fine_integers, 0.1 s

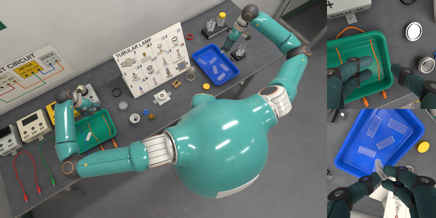R 455 -313 196, 10 22 -97, -77 63 7, 1, tips 0 -9 145, 12 11 147, -12 7 146. L 385 479 140, 3 -23 -97, -14 -96 22, 28, tips 0 23 145, 12 -21 147, -12 -22 147. Base. Camera -126 239 1074, 38 -10 -92, -36 -93 -5
45518,-31319,19581,-12521,26679,2376,72,0,-910,14528,1152,1061,14656,-1152,683,14621,38464,47858,13952,29072,-2042,605,2752,0,2281,14542,1152,-2148,14694,-1151,-2213,14666,0,0,0

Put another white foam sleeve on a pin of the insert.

47385,-36582,19262,-9620,28747,1791,14,0,-785,14469,1151,892,14590,-1152,689,14581,36077,51396,11735,29656,-4888,585,2762,0,2290,14539,1151,-2159,14689,-1151,-2222,14661,2,1,-1
